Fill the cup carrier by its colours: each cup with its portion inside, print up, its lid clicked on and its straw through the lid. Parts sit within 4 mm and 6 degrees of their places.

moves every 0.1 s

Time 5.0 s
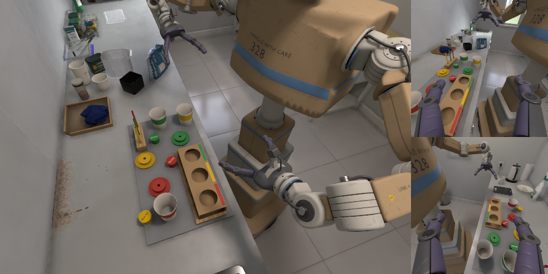C550 R482611438546542421414498449126t500426646i500574647e481600536 L526627342457534584586487550126t500575646i500426647e609599304

R501499501 L501499501
B500502495
B500506482
B501512465
R503498499 B501518450
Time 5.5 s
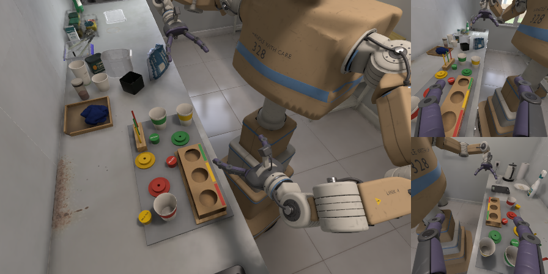C550 R484611442540541418411499455126t500426646i500574647e489600539 L522627343463534586589487543126t500575646i500426647e604599300

L503499498 B501522440
B501524433
B502523433
B502521438
B501519447
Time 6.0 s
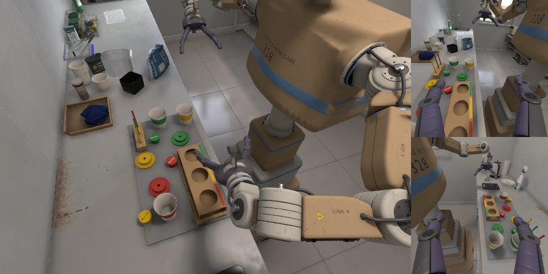C550 R496611452520542411403498477126t500426646i500574647e522600545 L509627346484534593597487521126t500575646i500426647e579599287

B500514461
B500508478
hold
hold
hold
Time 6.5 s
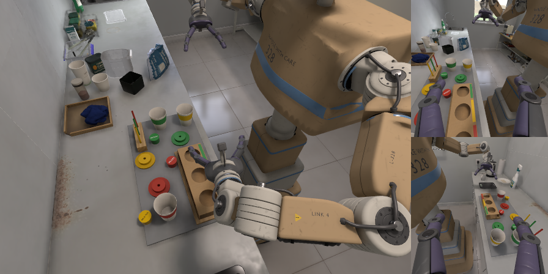C550 R499611454515541410402498483126t500426646i500574647e533600546 L507627348489534593598487516126t500575646i500426647e571599283

hold
hold
hold
R497499498499496508500t500512500i500488500 L500499501497502507500t500488500i500512500e502494499
R491499496497492518500 L499498503494504516500
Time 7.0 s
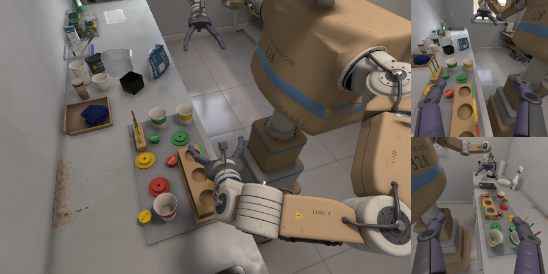C550 R498611454516542411403491479120t500432647i500568647e533600546 L506627348488536593599495515120t500569647i500432647e571598283

R484499493496487531500t500511500i500489500 L497498506489507526500t500489500i500511500
R480499490495484541500t500507499i500490499 L495498507486510534500t500493499i500510499
R478499489495482546500t500506500i500496500 L495498508483513538500t500494500i500511500
R479500490496481546500t500506500i500496500 L495498508482514538500t500494500i500511500
R480499490497481548500t500499501i500495501 L494497509481516538500t500494500i500512500
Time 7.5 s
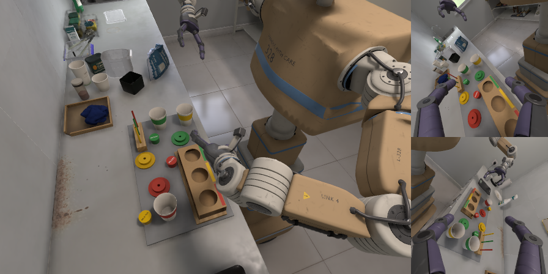C550 R486611449511545412446428456097t500444646i500557647e526585546 L503627352480550584583555487092t500556646i500448647e572595281

R480499490498481548500t500509502i500476500 L494498509480517537500t500493500i500512500e494487499
R481499490499481548500t500501500i500498500 L493498509479519536500t500493500i500512500
R482500491500480547500t500506500i500493500e487467491 L493498509479520535500t500492500i500505500
R484499491501480546500t500498498i500511499e488476491 L493498509478521533500t500492500i500505500
R485499491502480546500e489478490 L493498509477522532500t500492500i500503500
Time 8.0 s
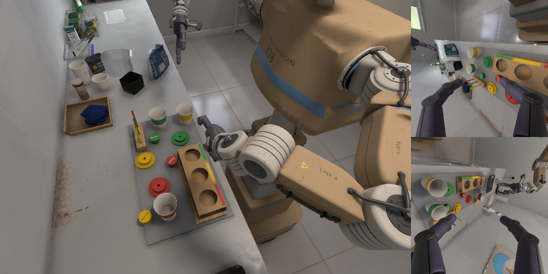C550 R476612444502551414534419453086t500447647i500549647e519567543 L498627356471565571524576440068t500545646i500460647e568589282

R485499491503480546500 L493498510476523530500t500492500
R485499491505479546500 L493498510475524529500t500498500i500509499
R486499492506479545500 L493498510475525527500t500487498i500524495
R487499492508479544500 L492498509474527526500t500494499i500508499
R488499492509478544500 L492498510473528525500t500499500i500494501
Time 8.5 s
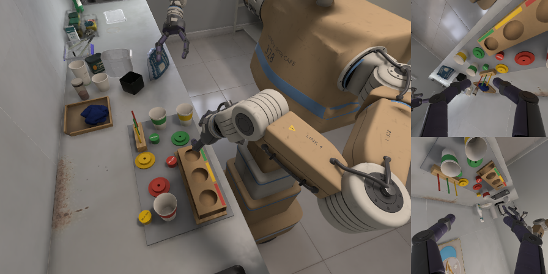C550 R467612439490558419595480474092t500445646i500554647e514556537 L493627361464577553457537418041t500533645i500476645e559581287

R489499492510478543500 L492498510473528523500
R490499492511478542500 L491498510473529521500
R491499492513478541500 L491498509473529519500
R491499492514477540500 L491499509472529517500i500498500
R492499492515477539500 L491499509472530516500
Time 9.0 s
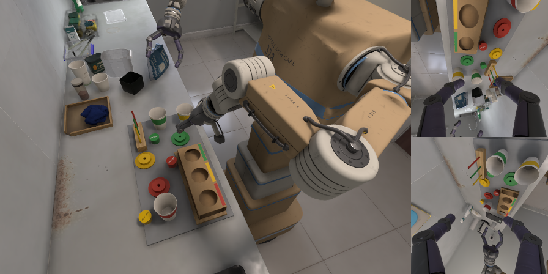C550 R461613436478563425587547514092t500445646i500554647e511547529 L488627366459584536418483445058t500538646i500463647e547572297

R492499492517476539500 L491498510471532515500e480477528
R493499493519477538500 L491498509470532513500e483468531
R494499493520477537500 L491499508470532510500e485468534
R494499493521476535500 L490499508470531508500
R494499492523475535500e492489480 L489499508470533507500
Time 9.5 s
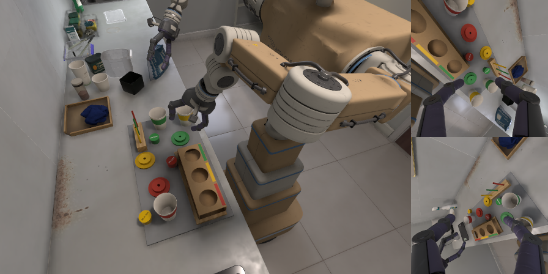C550 R455613432463568437517572568092t500445646i500554647e508537518 L481627371454588512415453525058t500538646i500463647e538558314

R495499492523476533500e490498486 L489498508470533505500
R497499492525475532500e489502487 L488499507470533503500e493477543
R498499493526475530500e487504486 L488499507470532502500e496479545
R498498493527476529500e486505485 L487498504470532500500e496485544
R499499493527478526500e485506483 L488498502471530498500
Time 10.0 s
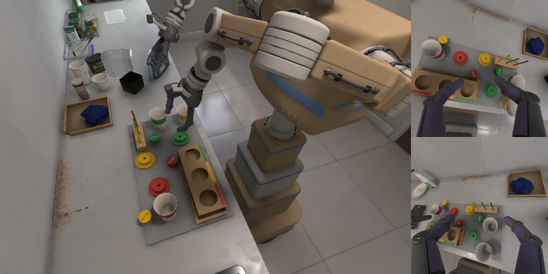C550 R452614429449570450452525584092t500445646i500554647e503537511 L474627374453588491452483586058t500538646i500463647e534548336

R500499493522483520500e487505484 L488498500479522498500
R501498493515488513500e490504487 L490499499487514499500
R502498495507494507500 L495499499494507499500
R502499498502498502500 L500499499498502500500
hold
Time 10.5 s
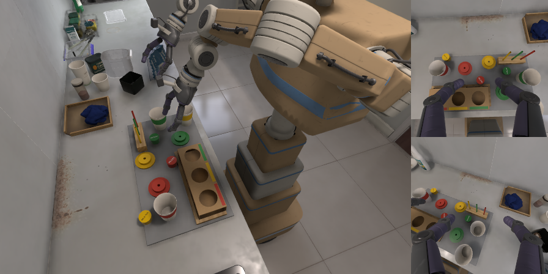C550 R452614427445571456437500578092t500445646i500554647e499538506 L470627373453587484468500595058t500538646i500463647e534547346

R502498500
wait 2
R502498499 L502498499
R503497499 L503498499
L503498499
hold
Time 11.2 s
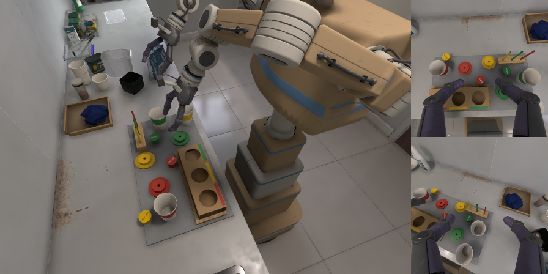C550 R452613427445571455437500578092t500445646i500554647e499538507 L470627373452586484468500595058t500538646i500463647e534546345

R502498499
hold
R502499499 L502500499
R502503499e501500496 L502503499e498508499
R502509499e503502494 L502509499e498515499
R502515500e504508494 L502515499e498520499
R501519500e503513494 L502519499e498524499
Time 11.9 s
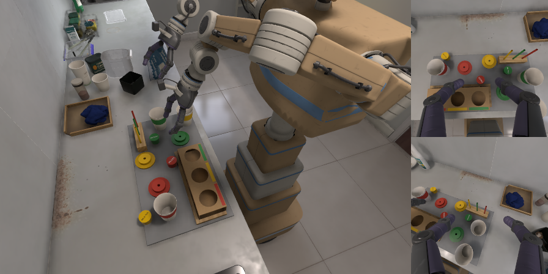C550 R453618427445571456437500578092t500445646i500554647e500539505 L470631373452587484468500595058t500538646i500463647e533551345

R501524500e500517493 L501524500e497528499
R501523499e499518494 L501524500e497527499
R502521499e499518495 L502521499e498524499
R502518500e500518497 L502518499e499522499
R502518499e500518497 L502518499e499522500
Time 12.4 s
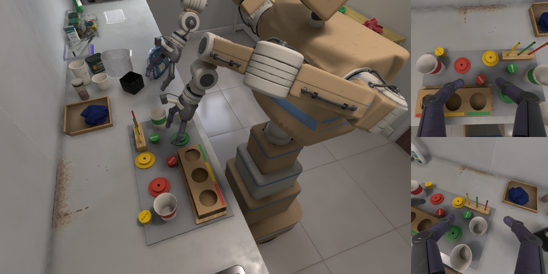C550 R452630427445571456437500578092t500445646i500554647e501547502 L470644373452587484468500595058t500538646i500463647e532564344

R502518499e500518497 L502518500e499522500
R502519499e500519497 L501519499e498523499
R502519499e499519497 L501520499e498524499
R501518500e500519497 L502519499e498522499
R501519500e500519497 L502519499e498523499
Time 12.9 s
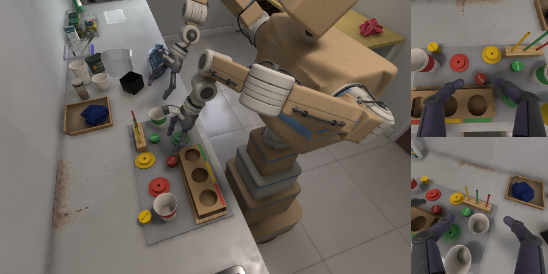C550 R453640427445571455437500578092t500445646i500554647e502557501 L470653373452586484468500595058t500538646i500463647e532576343

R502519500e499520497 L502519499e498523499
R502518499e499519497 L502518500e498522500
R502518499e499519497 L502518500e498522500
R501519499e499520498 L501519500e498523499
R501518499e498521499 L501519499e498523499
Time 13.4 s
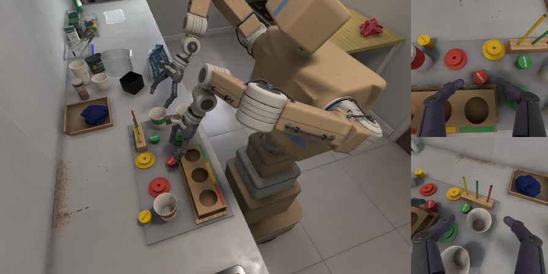C550 R453652427445571455437500578092t500445646i500554647e502566500 L470665373452587484468500595058t500538646i500463647e531587343

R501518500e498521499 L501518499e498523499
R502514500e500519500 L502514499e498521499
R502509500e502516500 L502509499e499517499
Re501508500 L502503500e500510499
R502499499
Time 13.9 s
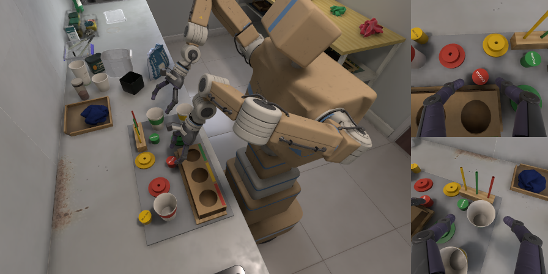C550 R453659427445571456437500578092t500445646i500554647e503574501 L470672373452586484468500595058t500538646i500463647e530596342

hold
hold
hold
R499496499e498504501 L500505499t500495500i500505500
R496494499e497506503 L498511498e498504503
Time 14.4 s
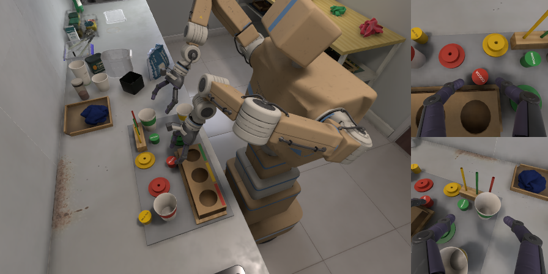C550 R452658427445571455437500578092t500445646i500554647e503574501 L470673373452586484468500595057t500537646i500463647e530597342

R489497498e491511504 L495516498t500495500i500505500e498505505
R483501497e486517503 L494519498t500495500i500505500e496509504
R479505497e484520502 L495518498t500495500i500505500
R481507497e484521501 L497514498t500495500i500505500
R487506497500501501500e487517500 L499506499t500495500i500505500
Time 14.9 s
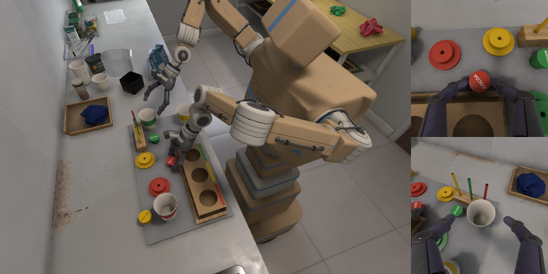C550 R443660426445571456437500578092t500445646i500554647e497582503 L467682372453587484468500595041t500529646i500471647e528600344

R493505498e490513499 Lt500495500i500505500
R498502498e494508499 L502499499t500495500i500505500
R500500499500500500500 L502499499t500498499i500505499
Lt500495498i500509497
hold
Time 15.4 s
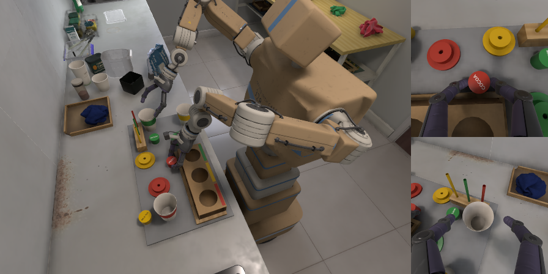C550 R441662425445571456438500578092t500445646i500554647e495585503 L467683372452586484468500595036t500527646i500473647e528601344

Lt500493499i500509498
hold
hold
R500503498t500509500i500495500 L502490499t500494498i500509498
R498509496e491512497 L502479496
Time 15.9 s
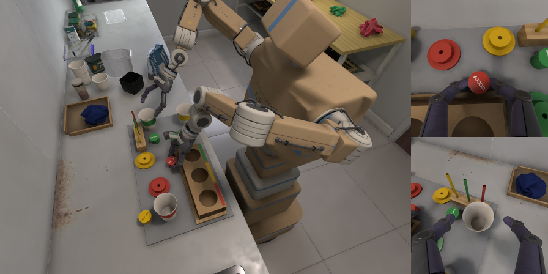C550 R441662425445571456438500578090t500447646i500554647e494585503 L467681372452586484468500595035t500526646i500473647e529600344

R496515495i500495500e487519497 L501467488500502500500
R495519495t500501500i500495500e487519495 L502460477500503499500
R496517494i500495500 L503462465501505499500
R498512495i500495500 L503468456501506500500
R499506497t500501500i500495500 L503475451500507500500
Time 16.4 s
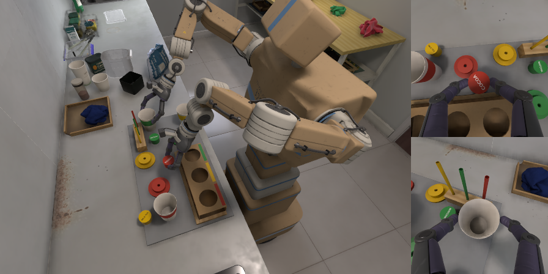C550 R438671423445571456438500578077t500453646i500546647e489592500 L467664359452587488475499597035t500525646i500473647e535589329

Rt500503500i500495500 L503480450500508500500
Ri500495500 L503483449500508500500
Rt500504500i500495500 L504484448500507500500
Rt500505500i500495500 L504489450500507500500
Rt500505500i500495500 L503494453500507500500
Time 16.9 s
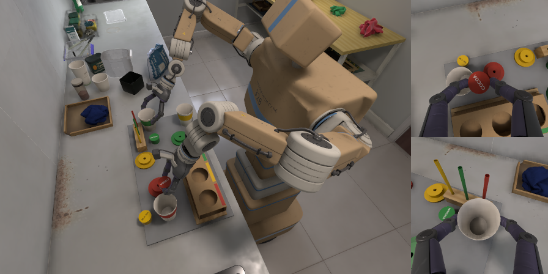C550 R438672423445571456438500578066t500457646i500540647e489593500 L468656332451587495488499599035t500525646i500473647e548588307

Rt500501500i500498500 L502505466499505500500
Rt500503500i500493499 L502516481
Rt500505500i500491499 L502521492
Rt500506500i500490499 L501518499500500500500
Rt500507499 L502511501
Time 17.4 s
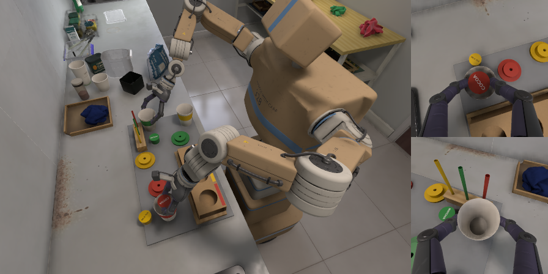C550 R438672422445571456438500578063t500458646i500538646e489593500 L468663322451587497493500600035t500525646i500473647e550593300

hold
hold
Ri500491499 L501498500
hold
hold
L501499501
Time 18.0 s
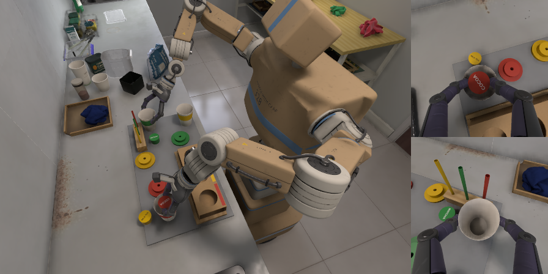C550 R438672422445571456438500578061t500460646i500537646e489593500 L468664322451587497493500600035t500525646i500473647e550593300

R501498501 L500498501
L500498501
hold
R501499500
hold
R501494500 Lt500497499i500505499
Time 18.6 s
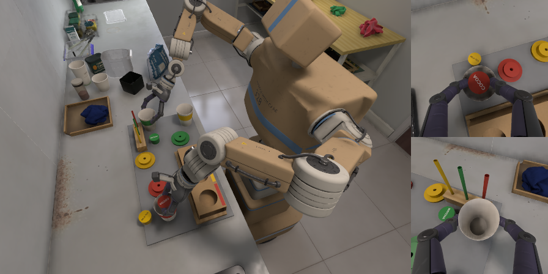C550 R437672423445571456438500578061t500460646i500537646e489593500 L468664322451587497493500600035t500525646i500473647e550593300

R503484501 L502498500t500501500i500501500
R506471502500499500500 Lt500502500i500498500
R508458504 L502497500t500504500i500495500
R513452508500497500500e519481516 Lt500510500i500489500
R519451515500495500500e523485526 Lt500522500i500478500
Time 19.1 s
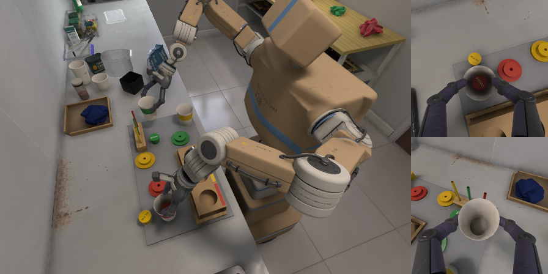C550 R441656424446571455436500577061t500460646i500537646e496585505 L468664322451587497493500600045t500530646i500469647e550593300

R525457523500492500500e526493536 Lt500525500i500476500
R530466529500489500500 Lt500518500
R534475534501486500500 Li500491499
R535484536501485500500
R532491531500487499500
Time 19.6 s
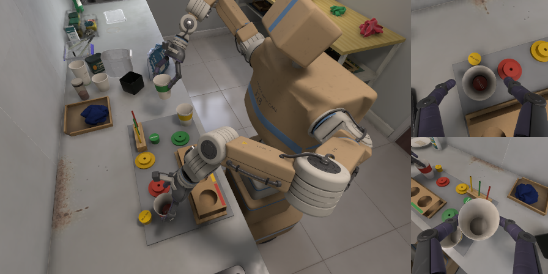C550 R458640441457570443420499560061t500460646i500537646e512588528 L468664322451587497493500600092t500555646i500446647e550593300

R525496523500490499500
R515498514501493499500
hold
hold
hold
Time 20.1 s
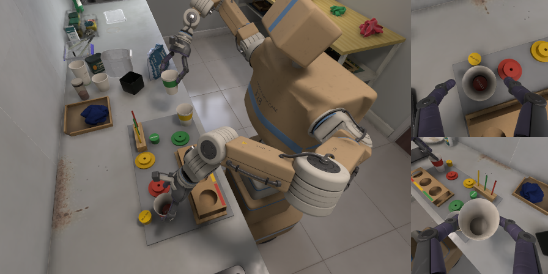C550 R463639446462571440415500553061t500460646i500537646e517595536 L468664322451587497493500600092t500555646i500446647e550593300

R502498500
R503499501
R507503505497499502500
R512507510494498503500
R516511518489499502500
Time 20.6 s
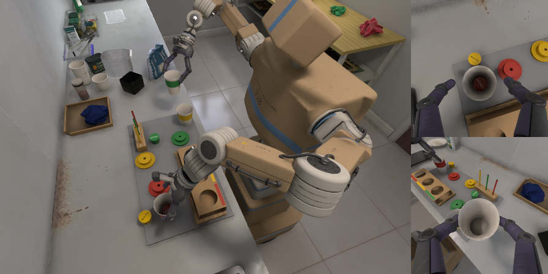C550 R466641449461566436415501552061t500460646i500537646e519603540 L468664322451587497493500600092t500555646i500446647e550593300

R516514523484501500500
R512513521482503497500
R505510517482504495500e519573500
R499506512482505494500
R494503507482505495500
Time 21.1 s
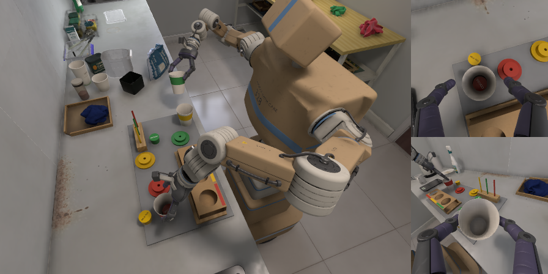C550 R469646458460546421418522553061t500460646i500537646e529644545 L468664323451587497493500600092t500555646i500446647e550593300

R488499497482504497500
R484497486482503499500
R483494468485501503500
R485492453489498506500
R491491443496497508500e463494487
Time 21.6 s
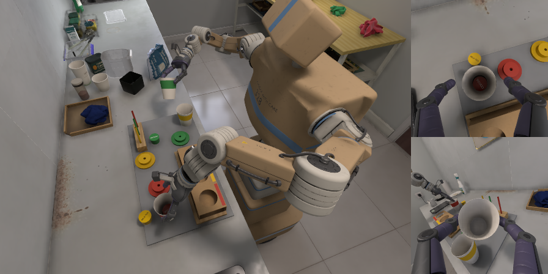C550 R460644443459521411418535546061t500460646i500537646e527654540 L468664322451587496493500600092t500555646i500446647e550593300

R498492440501496509500e453495477
R506494441506496508500e448500466
R512496440510496507500e443501453
R517497442513497505500e441493443
R521500443515498503500
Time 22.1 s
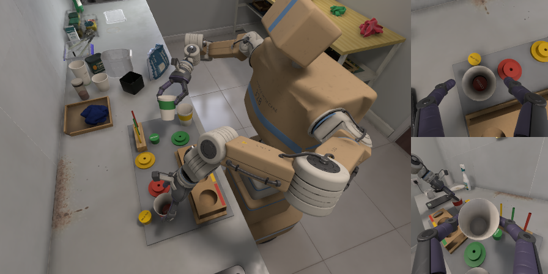C550 R464643412462530412412519544061t500460646i500537646e499653520 L468664322451587496493500600092t500555646i500446647e550593300

R526502444517498502500e446460430
R529504446519499500500e453438428
R531507450520500498500e467425425
R531510456520502497500e484424425
R531515462519503496500e500431429
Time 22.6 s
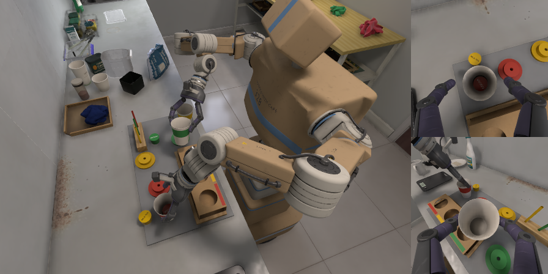C550 R479649385463558427413505548061t500460646i500537646e479622482 L468664322451587497493500600092t500555646i500446647e550593300

R529520468518503495500e511444437
R522522478513503496500e512466455
R513518489507502497500e508485477
R507511497e503496491
R503503500
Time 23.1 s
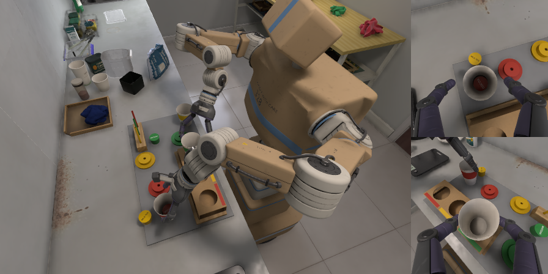C550 R487659377464571440415502552061t500460646i500537646e483605462 L468664322451587497493500600092t500555646i500446647e550593300

L501498502
hold
R501499501
R501505501500500499500e499501503
R501512501e499500504
R501517502500500499500e499501503
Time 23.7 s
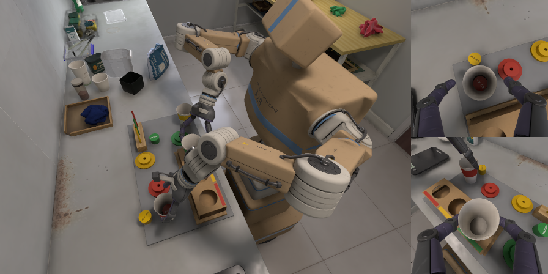C550 R487662376465572440415503552061t500460646i500537646e483605462 L468664322451587497493500600092t500555646i500446647e550593300

R501519502e498504503
R501518501e498507501
R502515501
R502508501
hold
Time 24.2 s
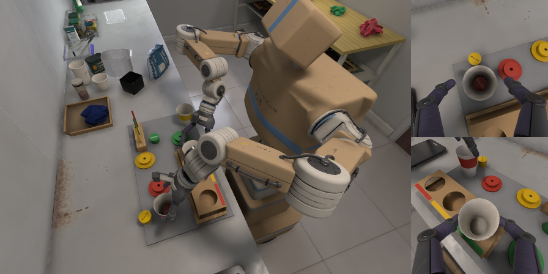C550 R487670377466572440415503552061t500460646i500537646e482607462 L468664322451587497493500600092t500555646i500446647e550593300

hold
hold
hold
hold
R500498502
hold
